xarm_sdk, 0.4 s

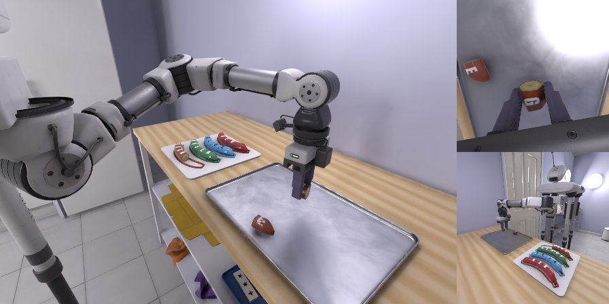R 688 -202 85, 0 0 -100, 97 23 0, 32. Base. Camera 326 -458 379, 49 76 -43, 84 -55 -2
arm.set_servo_cartesian([687.9, -201.9, 84.6, 179.8, 0.1, 103.0])
arm.set_gripper_position(250)
base.move(0.0, 0.0, 0.0)

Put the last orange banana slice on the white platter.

arm.set_servo_cartesian([661.5, -106.6, 84.9, 179.9, -0.3, 103.8])
arm.set_gripper_position(245)
base.move(-0.2, -0.2, 0.0)
